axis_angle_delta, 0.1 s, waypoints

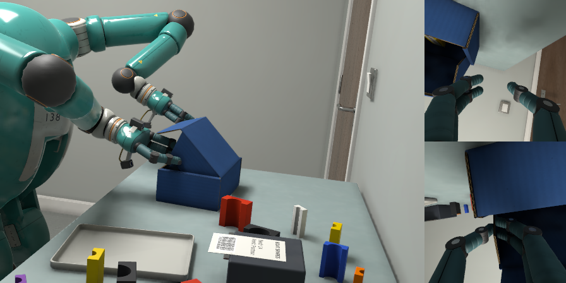R 501 -104 101, 96 -6 -27, 9 99 10, 0, tips 0 -7 142, 12 6 144, -12 8 144. L 458 171 127, 89 10 -45, -21 96 -19, 41, tips 0 30 145, 12 -28 146, -12 -29 146. Base. Camera 851 -1198 393, -24 95 -21, 96 26 9

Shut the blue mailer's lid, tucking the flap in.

right position: 0.1 -0.1 -0.1; rotation: -0.13 0.53 -0.84 0.3; thumb: 0.0 2.0 -1.1; index: 0.0 -1.5 -0.7; middle: 0.0 -1.9 -1.0
left position: 0.4 0.3 0.6; rotation: -0.55 0.67 0.50 4.5; gripper: 4.5; thumb: 0.0 0.3 0.0; index: 0.0 -0.2 0.0; middle: 0.0 -0.2 0.0
base: 0.0 0.0 0.0
